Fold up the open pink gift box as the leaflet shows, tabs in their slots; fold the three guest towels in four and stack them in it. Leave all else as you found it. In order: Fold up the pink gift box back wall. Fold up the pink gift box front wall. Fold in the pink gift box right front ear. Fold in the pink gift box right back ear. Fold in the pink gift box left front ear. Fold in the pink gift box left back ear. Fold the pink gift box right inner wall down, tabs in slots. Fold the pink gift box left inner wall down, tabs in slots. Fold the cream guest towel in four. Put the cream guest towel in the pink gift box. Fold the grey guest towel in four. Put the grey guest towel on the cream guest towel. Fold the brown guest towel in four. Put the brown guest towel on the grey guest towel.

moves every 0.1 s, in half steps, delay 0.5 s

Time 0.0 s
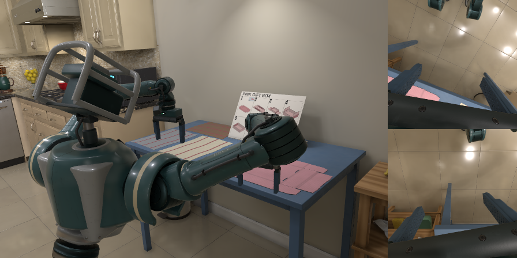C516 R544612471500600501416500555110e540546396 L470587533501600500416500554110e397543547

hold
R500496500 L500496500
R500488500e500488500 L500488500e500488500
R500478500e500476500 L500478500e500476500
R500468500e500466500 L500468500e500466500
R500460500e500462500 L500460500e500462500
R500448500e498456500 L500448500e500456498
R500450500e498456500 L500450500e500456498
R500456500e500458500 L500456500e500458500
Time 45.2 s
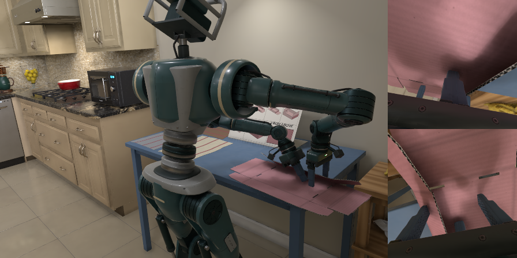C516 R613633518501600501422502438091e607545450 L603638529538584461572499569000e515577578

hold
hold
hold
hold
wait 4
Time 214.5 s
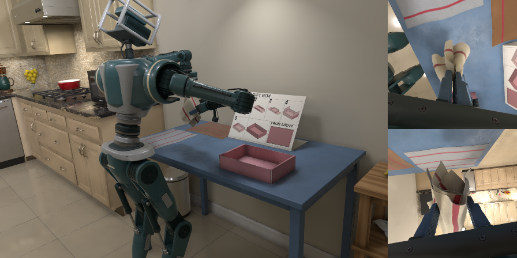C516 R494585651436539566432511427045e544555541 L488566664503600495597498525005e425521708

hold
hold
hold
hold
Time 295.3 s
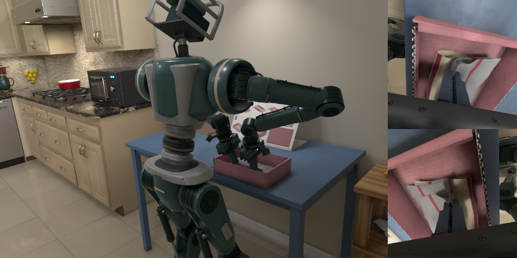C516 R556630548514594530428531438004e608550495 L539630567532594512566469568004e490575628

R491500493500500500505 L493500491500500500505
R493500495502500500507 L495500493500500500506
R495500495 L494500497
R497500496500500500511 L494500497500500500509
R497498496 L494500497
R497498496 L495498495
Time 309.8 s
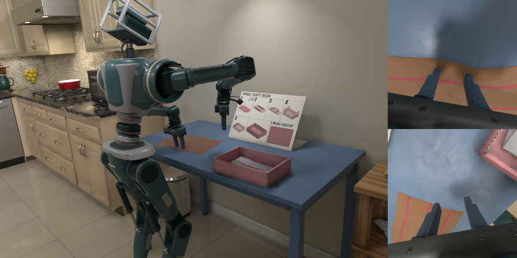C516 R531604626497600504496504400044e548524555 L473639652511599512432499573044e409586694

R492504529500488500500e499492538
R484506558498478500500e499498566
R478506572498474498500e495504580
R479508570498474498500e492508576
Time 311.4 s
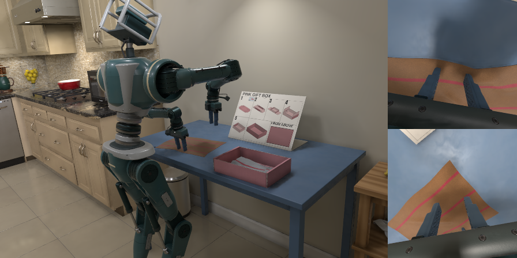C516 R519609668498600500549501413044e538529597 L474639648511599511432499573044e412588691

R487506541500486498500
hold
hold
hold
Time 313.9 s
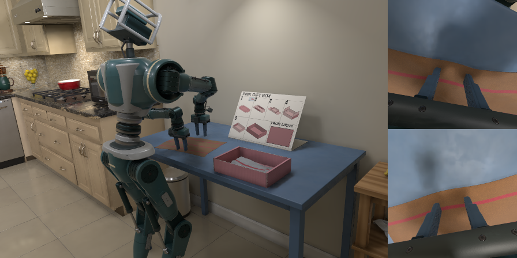C516 R501635689500600500581500442044e511550621 L474639648508599513419499559044e413589689

hold
hold
R500510498498500500496 L498510500500500502495
hold
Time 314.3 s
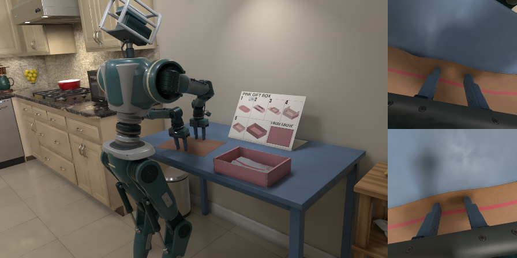C516 R500638689500600500582500443043e509553621 L474639648509599513418500557045e412589689

hold
R502510498
R502510498498500500494 L498510502500498502494
hold
hold
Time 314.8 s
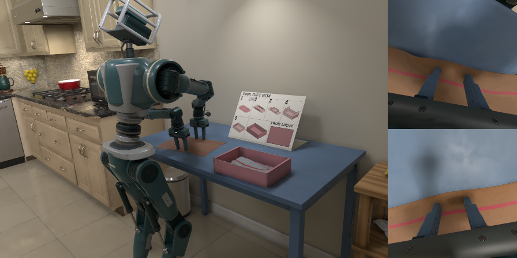C516 R500638689500600500582500443040e509553621 L474639648509599513418499558040e413590689

hold
R503510496498502500494 L497510504502500500494
hold
hold
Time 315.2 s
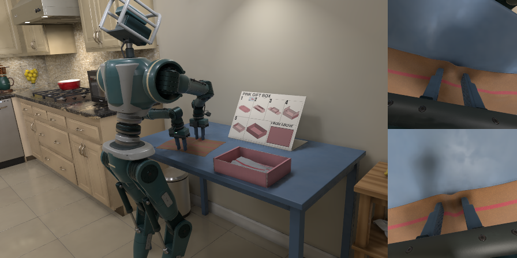C516 R500638689500600500582500443034e509553621 L474639647508599513418499557035e413590689

L497510504500500502500
R502510498498500500494 L497510504500500502494
hold
hold
hold
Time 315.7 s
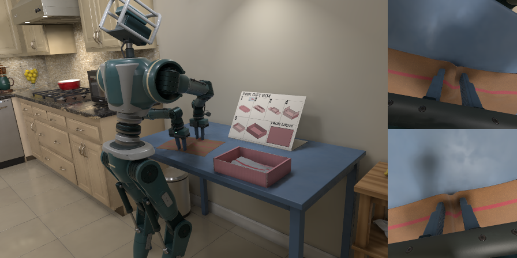C516 R500638689500600500582500443029e509553621 L474639647509599514418499557029e413590688

R503510496498500500495 L498510502500500502494
hold
hold
hold
R503510496498502500494 L497510504500498500494
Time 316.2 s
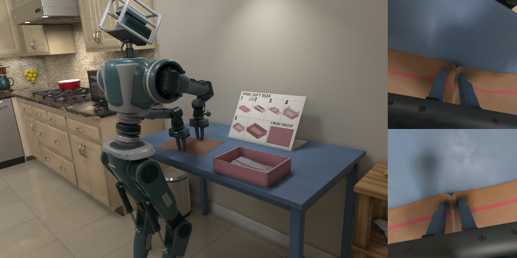C516 R500638689500600500582500443023e509553621 L474639648509599513418499557024e413590689

hold
hold
L498510502502500502500
R503510496498500500495 L498508502502500502495
hold
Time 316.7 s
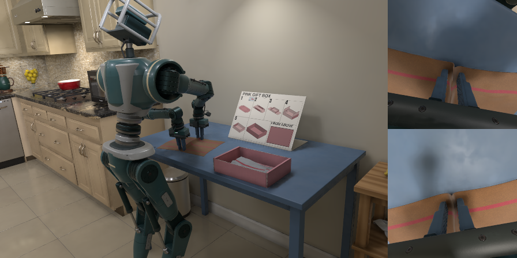C516 R500638689500600500582500443015e509553621 L474639647509599513418499557014e413590689

hold
hold
R500508498498500500495
hold
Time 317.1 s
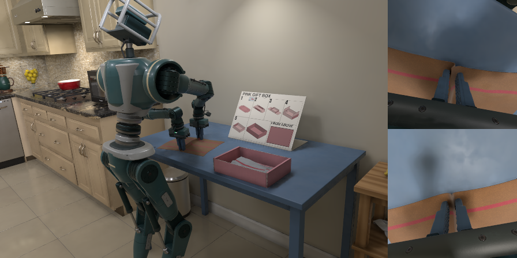C516 R500638689500600500582500443007e509553621 L474639647508599514418499557007e413590688

R500508498
hold
hold
hold
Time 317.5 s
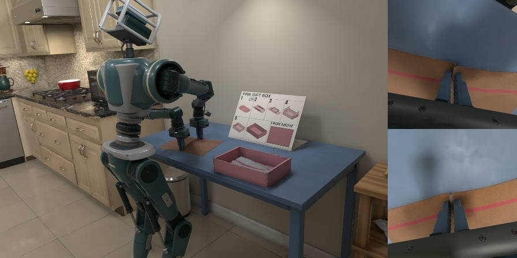C516 R500638689500600500582500443003e509553621 L474639648508599514418499557007e413590688

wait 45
L498506502
R500506498
hold
L498504502
hold
L498504502500500500495
hold
hold
hold
hold
R500492498500498500500 L500492502500498500500
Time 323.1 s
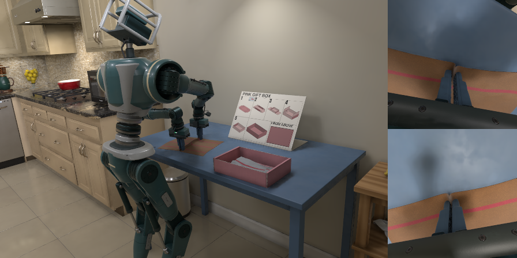C516 R500638689500600500582500443003e509553621 L474639648508599514418499557004e413590689

R500480498500496500500 L498480502498494500500
R502472500500494500500 L498472500498494500500
R500470500500494500500 L498470500500494500500
R502458502500498500500 L500460502500498500500
R504448503500502502500e514464500 L497448504498502502500e512482514
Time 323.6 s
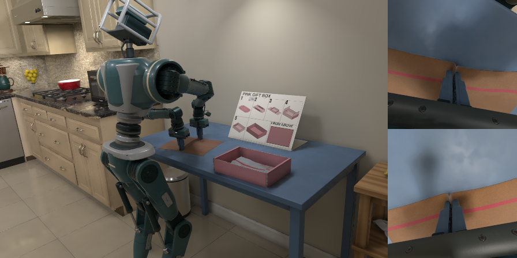C516 R500638689500600500582500443003e510553621 L474638648508599514418499557003e413590689

R504444503498504502500 L496444503498504502500e521466527
R504444503498504500500 L496444503498504502500e529452536
R502442502500504500500 L495444505497504504500e531442540
R504442503500506500500 L493442505497506504500e529438540
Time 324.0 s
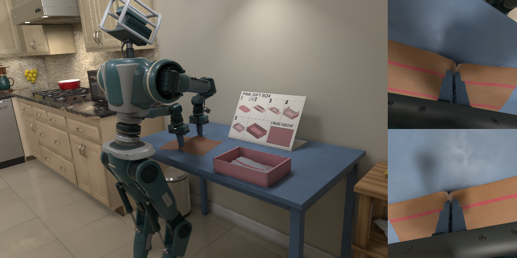C516 R500631689501600500584500446003e513548620 L474631648508599513416500554003e414589689

R505440505500510500500 L490440511497508504500e520430543
R505438507500512500500 L487440519496512503500e510422546
R507436509500514500500 L485438522496514503500e502418545
R505440511500514500500 L483440524496514503500e495420540
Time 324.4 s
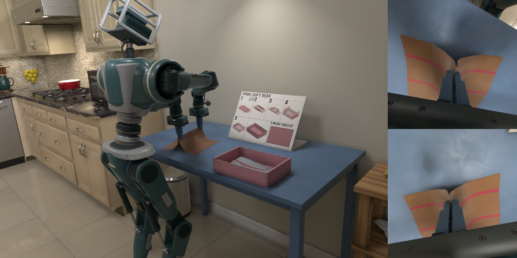C516 R501618690500600500583500444003e516540620 L473619649508599511417500556003e419579696

R498452518500514500500 L477452533497514504500e475438537
R488464527500514500500 L470466542498514502500
R483472534500514498500 L467472548498514500500
R486474532500512498500 L470474546500512500500
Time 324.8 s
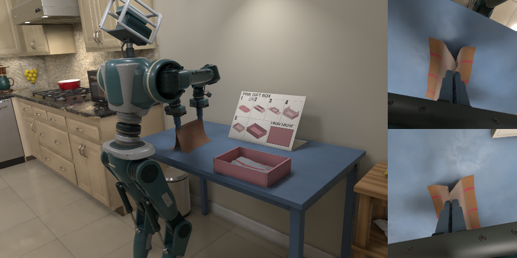C516 R502603691500600500577500436003e517532620 L470604653507599508423500564003e422563706

R491484519500508498500 L480484528502508502500
hold
R502500500 L500500500
hold
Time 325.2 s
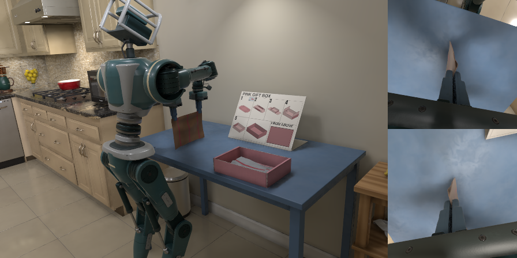C516 R500596696500600500571500429003e512529623 L465596661507600506429501570003e412553713

hold
L500500500
hold
hold
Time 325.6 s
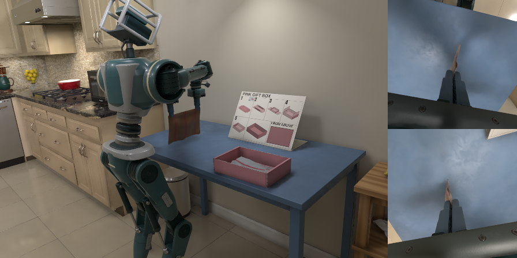C516 R499594698500600500568499427003e509529625 L462594664506600506432499573003e408551715

R507508495504500503500 L505508495502500502500
R511518489505500505500 L510518489504500503500
R514522488505500505500 L512522485505500505500
R514522486505500505500 L514522484505500505500
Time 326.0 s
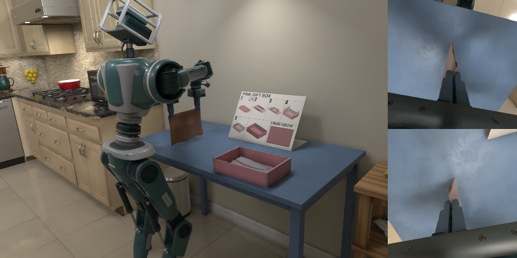C516 R499594698501600500568499427003e509529625 L462594664506600506432499573003e408551715

R522530475507500507500 L522530473505500507500e555494483
R533538464509500509500 L531536464509498509500e574490474
R535538462509500509500 L533536462509498509500e571504467
R531536466507500507500 L529534465507500507500e559514465
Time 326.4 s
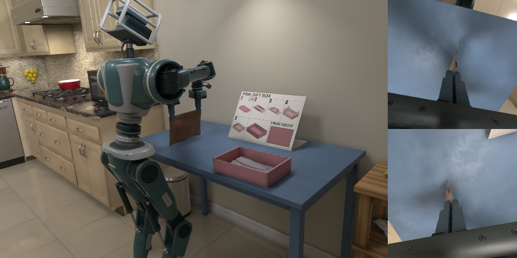C516 R501597697498600503568503427003e514530622 L464597662504600509431496573003e413553713

R526532469507500505500 L526534469505500505500e553504469
R528532469507500507500 L526534469505500505500e555492467
R531538468507500507500 L531538468507500507500e553500463
R531544468507500507500 L531542466509498507500
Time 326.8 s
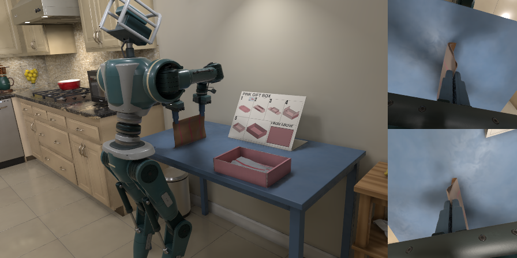C516 R507605689491599509568512427003e524533613 L471605655497599515431487572003e426553708

R531546468509500507500e528524455 L531544466507498507500
R531546466509500509500e526524453 L531546466507500507500
R531546468509500507500 L529544465507500507500
R528544469507500507500 L527544467507500507500
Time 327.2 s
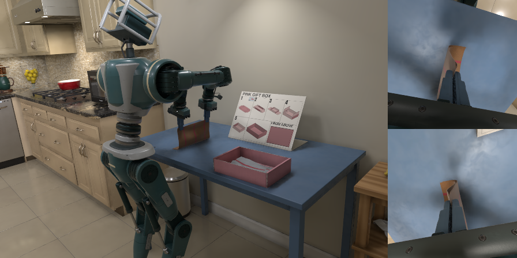C516 R513611683487598513567518428003e532537605 L476612649493598520432481571003e438553700

R526544469507500507500 L526544469505500505500
R526542471507500507500 L526542471505500505500
R524536475505500505500 L524536473505498505500
R521530479504500503500 L521530477
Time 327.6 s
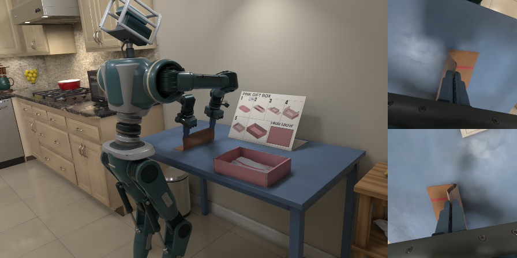C516 R519621676482596520566527430003e538543595 L483622642487596526433473569003e448558689

R519528480504500503500 L519526478502500502500
R519524480504502503510 L517524480504500503510
R512514485502500502506 L512514485502500502506
R507502493500500500508 L507504493500500500507
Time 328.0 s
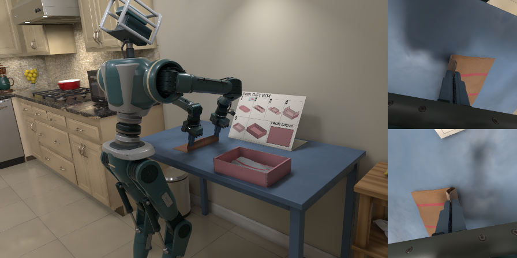C516 R525630670477594524565533431003e540550588 L488631636483594530434467567003e454563678

R503498496 L504498497498500498500
R503498494498500498509 L504498497498500498513
R505498495e502490502 L505496495
R505496495498500500505 L505496495498500498504
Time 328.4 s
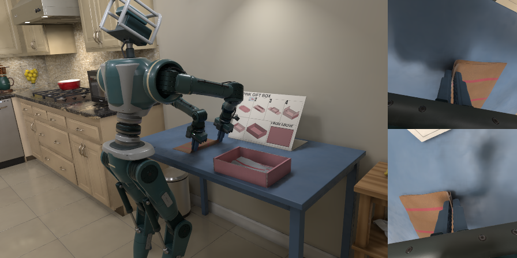C516 R529635666476593526564536432009e541553583 L492636632481593532434464566007e456565671

R509490491494500497500 L509492491497500496500
R514486486493500493505 L514486488493502493506
R516482484491500491500 L517482482491502493500
R514484484491500493500 L514484484491500493500
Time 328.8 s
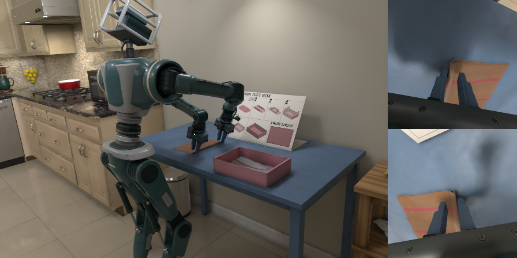C516 R530634665477594525564534431024e541552583 L493635631482593531434466566024e457565670

R510490489495500495500 L508490489
L502496498
hold
L500500500
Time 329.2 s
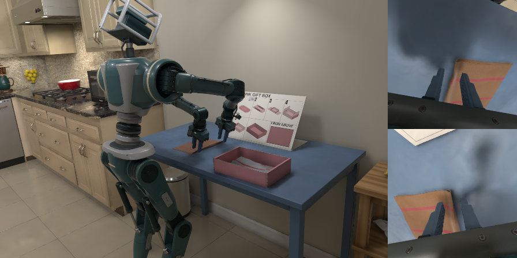C516 R532632663481596521565529430030e542548583 L495632629486595527433471568031e457564670

hold
hold
hold
R498500500
hold
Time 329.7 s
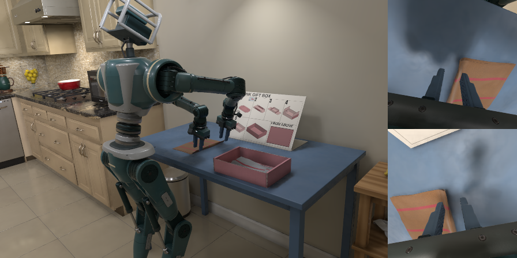C516 R533631661483597519566526429030e543547582 L496631627488596525432474569031e457564671

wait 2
R503492496496514499503 L488494517496516497503e492488529
R503486492494528497504 L475488533495530495504e480480558
R502484488493534495500 L472484543493536495500
R500486486490536497500 L474486541493536495500
R498484486490536499500e504476501 L480484542492536497500
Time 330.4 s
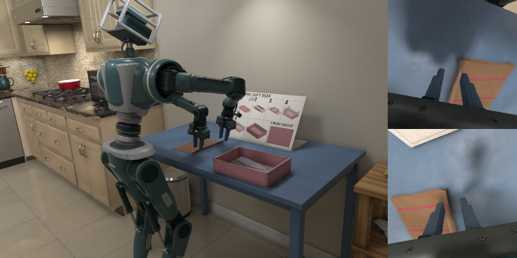C516 R533631661483597519566526429030e543547582 L496631627488596525432474569031e457564671

R494484483490534499505e504474501 L482486542492536497505
R490484485492534499500 L484484542492534497500
R488486484492536499500 L486484543492534499500
R486492484490536501500 L490492543492536499500
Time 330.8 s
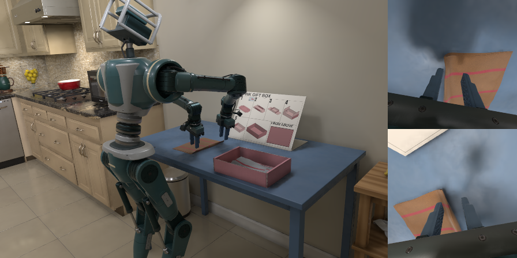C516 R534627659489598517548520415034e544543581 L491628635498598522450480584035e451560684

R484496486490534501504 L494498542490536499504e458478543
R480500487492534501500 L494500542490534499500e461478537
R478500487492534503500 L497500540492534499500
R475502489492534503500 L499500538492536501500
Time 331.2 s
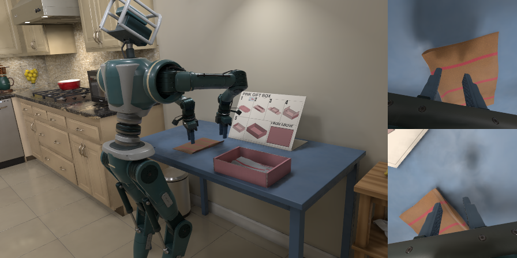C516 R532624656494599513524514404039e545538581 L488625644505599516474486596040e443555695

R475500493492534503505 L501500536492536501504
R473500492492534503500 L503500535492534501500
R473500494491534505500 L504500533492534501500
R473500494496534503500e497498510 L504500533494536501500
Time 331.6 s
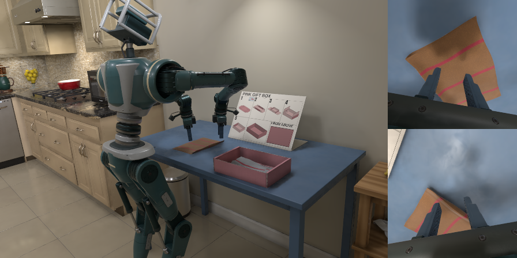C516 R528624652495600507498507400043e544537582 L486624653509599507500493600044e434551704

R472500496500534502500e500492502 L504500531498536502500
R472500498502534502500 L504500529500536500500
R472500498502534502500 L504500529500534500500
R472500500502536502500 L502500529500534500500
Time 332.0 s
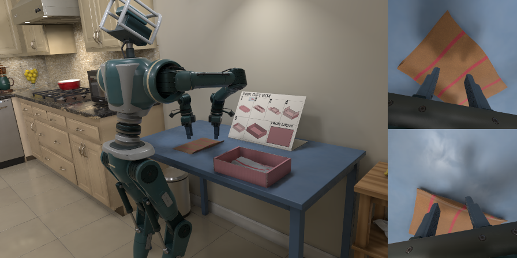C516 R522624651494600503473501404048e544537584 L487624660509600499526499596048e428548708

R472500500502536502500 L503500527500534500500e493488505
R472500500502534502500 L503500525500536500500e497486504
R474500501502532502500 L503500525500532498500
R484500500500520502500 L502502516500520498500
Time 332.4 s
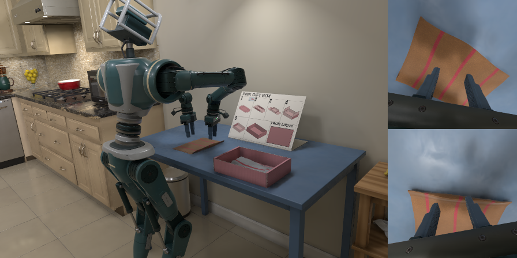C516 R515624650493600505447501416048e543537584 L487624668507600495553500585048e425547710

L501500506
hold
hold
hold
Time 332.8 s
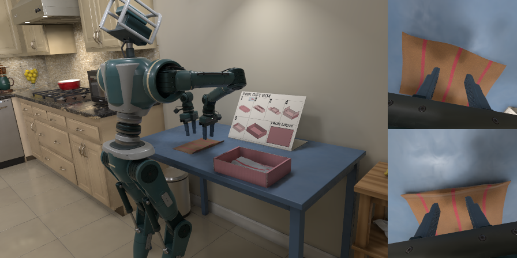C516 R510624650493599508429500430048e543537585 L488624672506600494571500571048e423544711

R501522506 L499522504502500502500
R501544510500500500497 L501546508
R500556512e489526519 L501556510502500500500
R503552510 L501552510
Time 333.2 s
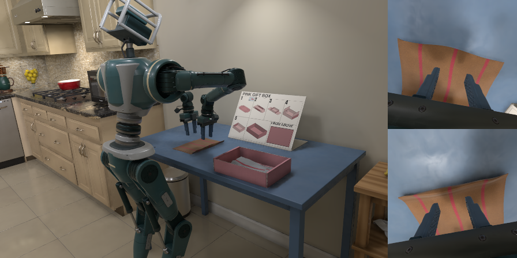C516 R509624650493599507427500432048e543538585 L488624673506600494573500568048e423544711

R501538506 L499538506502500500500
R500522502 L500524502
R502516500 L500516498
R500516500 L500514500
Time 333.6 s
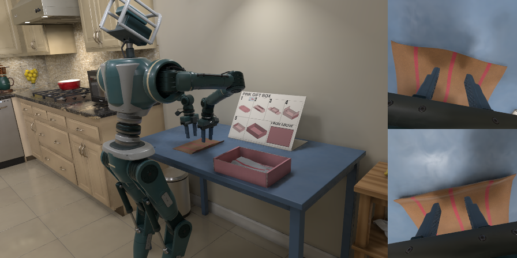C516 R510631652493599507427500432045e542542588 L488632675505600495573500568048e424548710

R500514498 L500508502500500500497
L500508500500500500496
L500508500500500500508
hold
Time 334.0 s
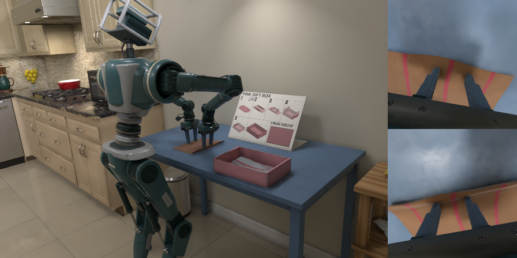C516 R510637653493599508427500432045e540545589 L488638675505600495573499568048e425552709

hold
hold
R500508498500500500497 L500508502500500500497
hold
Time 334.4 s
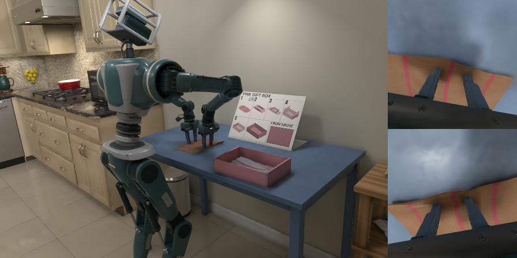C516 R510638653493599508427500432045e540546590 L488638675505600496573499568045e425552709

R500510498
hold
R500510498500500500494 L500510502500500500494
hold
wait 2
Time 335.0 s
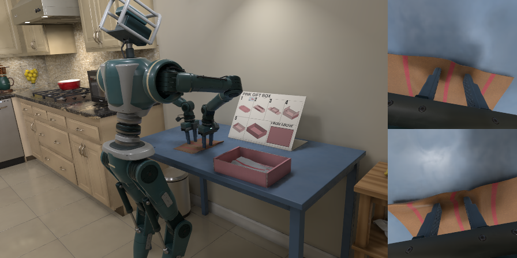C516 R510638653493599508427500432043e540546590 L488638675505600496573499568043e425552709

R502510498500500500495 L500510502500498500495
hold
hold
hold
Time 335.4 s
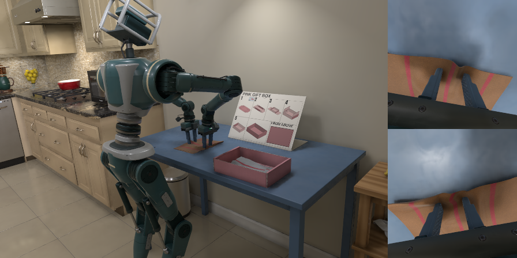C516 R510638653493599508427500432037e540546590 L488638675505600496573499568037e425552709

R502510498500502500494 L498510502500500500494
hold
hold
hold
R502510498500500500494 L498510502500500500495
